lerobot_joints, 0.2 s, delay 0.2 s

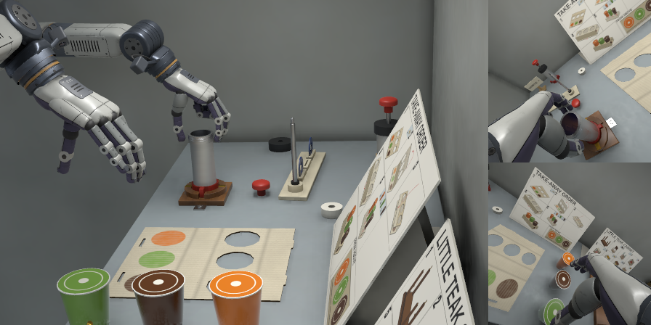R joints 110 12 -87 113 -106 95 -80, 447 59 251, 0 0 -100, 100 0 0, 96, tips 15 -12 123, 21 106 124, 4 106 125, -13 107 122, -28 104 102. L joints 89 107 -89 113 80 -54 18, 417 541 137, 0 0 -100, -99 -14 0, 61, tips 15 -9 125, 24 -85 125, 6 -85 126, -10 -41 66, -22 -39 59. Torso joints 679. Base. Camera 942 -838 614, -28 89 -35, 96 28 -7
{"right_j1.pos": 110.2, "right_j2.pos": 11.7, "right_j3.pos": -87.4, "right_j4.pos": 112.5, "right_j5.pos": -105.6, "right_j6.pos": 95.5, "right_j7.pos": -80.3, "right_grip.pos": 100, "right_thumb_x.pos": 14.9, "right_thumb_y.pos": -12.0, "right_thumb_z.pos": 123.1, "right_index_x.pos": 21.1, "right_index_y.pos": 105.7, "right_index_z.pos": 124.2, "right_middle_x.pos": 3.9, "right_middle_y.pos": 106.3, "right_middle_z.pos": 125.3, "right_ring_x.pos": -12.5, "right_ring_y.pos": 106.7, "right_ring_z.pos": 121.6, "right_little_x.pos": -28.1, "right_little_y.pos": 104.4, "right_little_z.pos": 102.2, "left_j1.pos": 88.8, "left_j2.pos": 106.6, "left_j3.pos": -88.7, "left_j4.pos": 112.9, "left_j5.pos": 79.9, "left_j6.pos": -54.4, "left_j7.pos": 17.7, "left_grip.pos": 64, "left_thumb_x.pos": 15.2, "left_thumb_y.pos": -8.7, "left_thumb_z.pos": 124.5, "left_index_x.pos": 23.7, "left_index_y.pos": -84.8, "left_index_z.pos": 125.3, "left_middle_x.pos": 6.3, "left_middle_y.pos": -85.0, "left_middle_z.pos": 125.5, "left_ring_x.pos": -9.9, "left_ring_y.pos": -40.7, "left_ring_z.pos": 65.7, "left_little_x.pos": -21.8, "left_little_y.pos": -39.5, "left_little_z.pos": 59.2, "t1.pos": 679.3, "forward.pos": 0.0, "left.pos": 0.0, "turn_left.pos": 0.0}

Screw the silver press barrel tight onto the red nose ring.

{"right_j1.pos": 110.2, "right_j2.pos": 11.7, "right_j3.pos": -87.3, "right_j4.pos": 112.4, "right_j5.pos": -105.4, "right_j6.pos": 95.5, "right_j7.pos": -80.4, "right_grip.pos": 100, "right_thumb_x.pos": 14.9, "right_thumb_y.pos": -12.0, "right_thumb_z.pos": 123.1, "right_index_x.pos": 21.1, "right_index_y.pos": 105.6, "right_index_z.pos": 124.3, "right_middle_x.pos": 3.9, "right_middle_y.pos": 106.3, "right_middle_z.pos": 125.3, "right_ring_x.pos": -12.6, "right_ring_y.pos": 106.7, "right_ring_z.pos": 121.6, "right_little_x.pos": -28.1, "right_little_y.pos": 104.4, "right_little_z.pos": 102.2, "left_j1.pos": 86.9, "left_j2.pos": 99.1, "left_j3.pos": -86.5, "left_j4.pos": 119.9, "left_j5.pos": 54.9, "left_j6.pos": -79.7, "left_j7.pos": 76.1, "left_grip.pos": 54, "left_thumb_x.pos": 15.2, "left_thumb_y.pos": -13.7, "left_thumb_z.pos": 124.5, "left_index_x.pos": 23.7, "left_index_y.pos": -79.8, "left_index_z.pos": 125.3, "left_middle_x.pos": 6.3, "left_middle_y.pos": -80.0, "left_middle_z.pos": 125.5, "left_ring_x.pos": -9.9, "left_ring_y.pos": -40.5, "left_ring_z.pos": 65.3, "left_little_x.pos": -21.6, "left_little_y.pos": -39.5, "left_little_z.pos": 59.3, "t1.pos": 678.0, "forward.pos": 0.1, "left.pos": 0.0, "turn_left.pos": 0.0}
